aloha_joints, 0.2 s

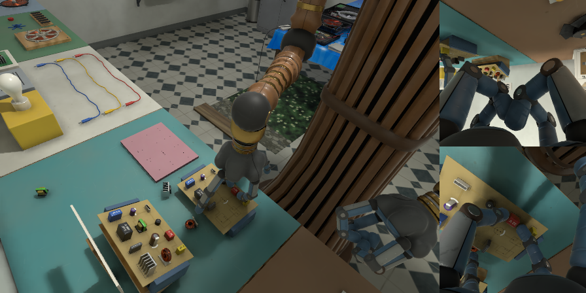R joints -22 1 -9 95 0 -99 -61, 451 -11 57, -2 -3 -100, -4 100 -3, 25, tips 0 -22 178, 121 0 174, 0 23 179, -122 0 174. L joints -32 -49 22 122 29 -27 -60, 395 273 135, 73 -26 -63, -18 82 -54, 0, tips 0 5 97, 6 -5 109, 0 -13 126, -9 4 120. Torso joints 614. Base. Camera 753 308 652, -42 -57 -70, -84 54 6
[-0.562, -0.848, 0.388, 2.123, 0.509, -0.468, -1.056, 0.00, 0.000, 0.005, 0.097, 0.006, -0.005, 0.109, 0.000, -0.013, 0.126, -0.009, 0.004, 0.120, -0.390, 0.015, -0.151, 1.664, -0.008, -1.727, -1.073, 0.13, 0.000, -0.022, 0.178, 0.121, 0.000, 0.174, 0.000, 0.023, 0.179, -0.122, 0.000, 0.174, 0.614, 0.000, 0.000, 0.000]

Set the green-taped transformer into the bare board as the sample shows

[-0.562, -0.848, 0.388, 2.123, 0.509, -0.468, -1.056, 0.00, 0.000, 0.009, 0.162, 0.009, -0.001, 0.029, 0.000, -0.011, 0.026, -0.012, -0.002, 0.025, -0.390, 0.016, -0.152, 1.692, -0.007, -1.756, -1.072, 0.14, 0.000, -0.022, 0.178, 0.140, 0.000, 0.162, 0.000, 0.024, 0.179, -0.142, 0.000, 0.161, 0.614, 0.000, 0.000, 0.000]
